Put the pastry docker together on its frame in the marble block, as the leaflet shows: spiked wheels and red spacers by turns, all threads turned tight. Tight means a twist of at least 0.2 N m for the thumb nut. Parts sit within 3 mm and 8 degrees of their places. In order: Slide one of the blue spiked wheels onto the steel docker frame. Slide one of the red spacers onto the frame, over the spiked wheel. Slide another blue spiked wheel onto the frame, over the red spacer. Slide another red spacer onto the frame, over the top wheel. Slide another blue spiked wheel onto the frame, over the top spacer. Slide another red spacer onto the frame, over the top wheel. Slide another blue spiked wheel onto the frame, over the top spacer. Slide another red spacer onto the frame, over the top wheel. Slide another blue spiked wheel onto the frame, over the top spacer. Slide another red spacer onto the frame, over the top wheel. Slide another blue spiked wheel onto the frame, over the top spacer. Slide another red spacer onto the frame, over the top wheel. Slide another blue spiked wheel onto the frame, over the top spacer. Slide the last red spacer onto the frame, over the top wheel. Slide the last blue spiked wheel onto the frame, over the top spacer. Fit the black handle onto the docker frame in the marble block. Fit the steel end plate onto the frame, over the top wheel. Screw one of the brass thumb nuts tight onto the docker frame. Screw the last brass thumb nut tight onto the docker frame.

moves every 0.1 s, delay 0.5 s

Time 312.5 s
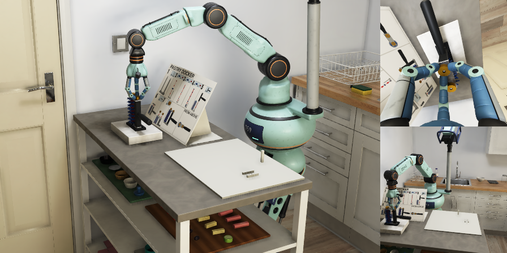C519 R444667817500600500411500546020t500482646i516509646m485509645e526583837

R500500500500553500500
R499500500500552500500
R499500500500553500500
R500500500500553500500
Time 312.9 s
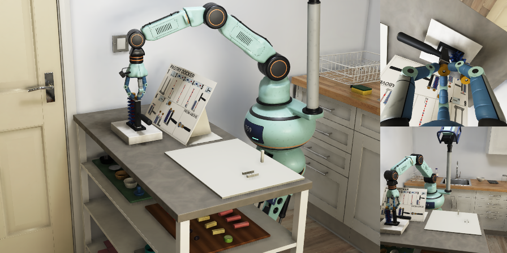C519 R444667817500600500470500595020t500482645i516509646m485509645e526583837

R500500500500549500500
R500500500501530500500m510495495
hold
R500500500500501500500t500507497i490496495m508497497
